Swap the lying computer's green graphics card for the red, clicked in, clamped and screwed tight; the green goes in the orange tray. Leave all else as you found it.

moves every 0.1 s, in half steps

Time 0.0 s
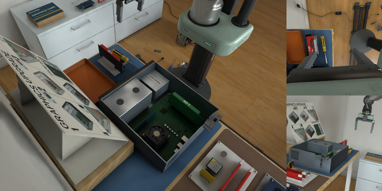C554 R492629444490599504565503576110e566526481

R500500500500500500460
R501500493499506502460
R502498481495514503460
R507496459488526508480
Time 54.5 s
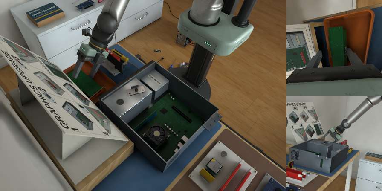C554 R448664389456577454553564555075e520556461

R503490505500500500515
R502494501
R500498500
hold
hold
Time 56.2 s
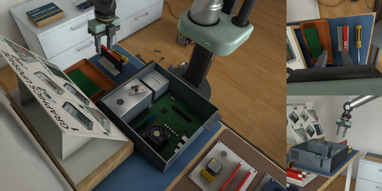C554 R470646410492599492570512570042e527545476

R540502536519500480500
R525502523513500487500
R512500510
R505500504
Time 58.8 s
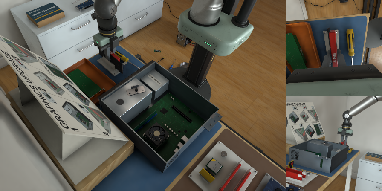C554 R473663416500600500571500570015e520551473

R500482500
R500472500
R500456500
R500442500
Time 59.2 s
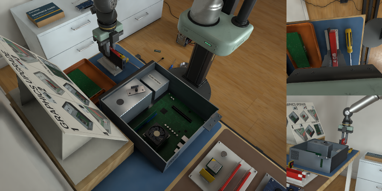C554 R473655416499600500571501570015e523548474

R500428500
R503422497
R517426486
R534438471
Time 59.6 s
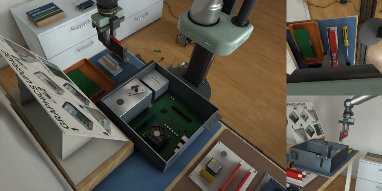C554 R475640415500600500571501570015e529543476

R555460452
R572478438
R583492431
R589498426
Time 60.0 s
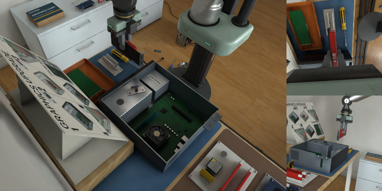C554 R492635401499600500571500570015e536539472

R592500423
R593498421
R593498421
R595498420
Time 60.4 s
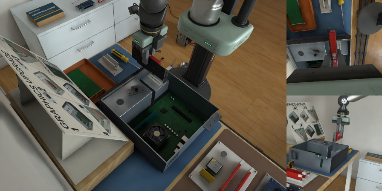C554 R513635384499600500571500570015e542539463

R593498421
R592500423
R587504426e508522450
R580508428e508524450
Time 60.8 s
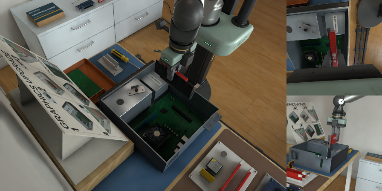C554 R533635367499600500571500570015e545542452

R566512438
R556514448
R536512465498500499500
R521510481
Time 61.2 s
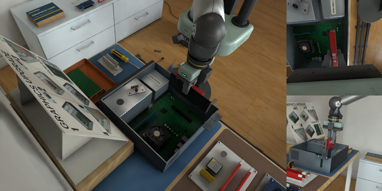C554 R544638357500600500571500570015e548547442

R509504492
R503500497
hold
hold
R500506500
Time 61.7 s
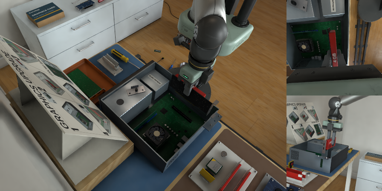C554 R544639356500600500571500570015e548548441

R501516498
R503530497
R501538496
R502546494
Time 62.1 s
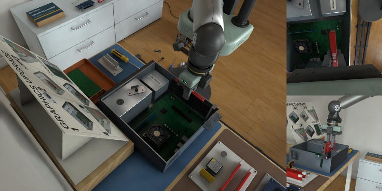C554 R545644356500600500571500570015e547550439

R505552494
R505546494
R503538497
R503528500
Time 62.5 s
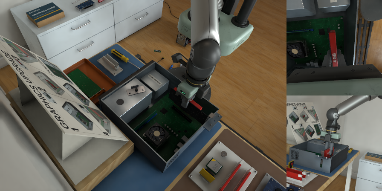C554 R546655355500600500571500570015e546554435

R503522500
R501516498
R501514498
R500512500
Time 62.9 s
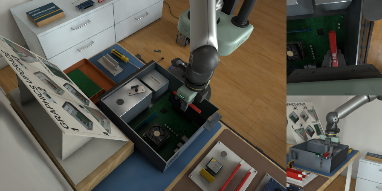C554 R546660354500600500571500570015e545556433

R500510500
R500510500
R500506500
hold
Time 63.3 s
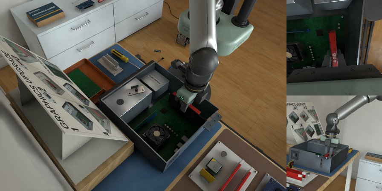C554 R546661355500600500571500570015e545556433

hold
R500508500
R498512499
R498516499
R498518499
R500520497
R500522497
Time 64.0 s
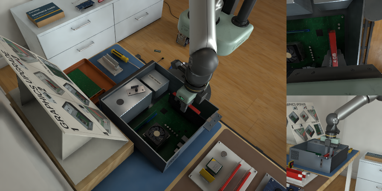C554 R546661355500600500571500570015e545557432

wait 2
R500514497
R500506497
R500500497
R500494497
